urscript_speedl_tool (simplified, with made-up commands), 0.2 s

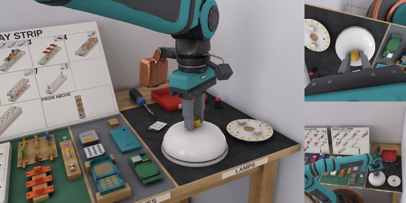R 75 296 569, 0 100 0, -68 0 -73, 29. Camera 369, -3 39 92, 100 7 0

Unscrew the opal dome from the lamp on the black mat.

speedl(in_tool([-0.003, 0.003, -0.005, 0.00, -0.01, -2.07]), a=5)
rq_move(228)
